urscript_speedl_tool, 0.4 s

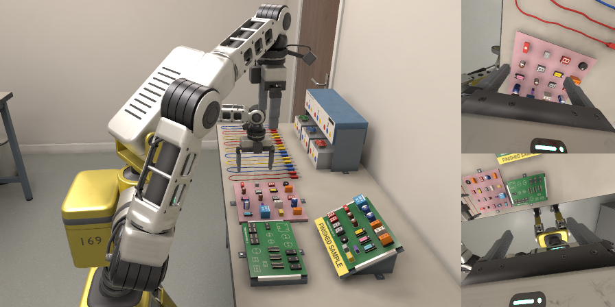R 90 317 822, 0 100 0, 12 0 -99, 110. L 97 692 1236, 0 100 -4, 99 1 16, 110. Base. Camera 793, 0 46 89, 100 -1 0

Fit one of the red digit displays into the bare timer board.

speedl(in_tool([0.000, 0.000, 0.000, 0.00, 0.00, 0.00]), a=5) # right
rq_move(0) # right
speedl(in_tool([-0.011, 0.020, -0.001, -0.01, 0.08, 0.17]), a=5) # left
rq_move(0) # left
set_base([0.000, 0.000, 0.000])
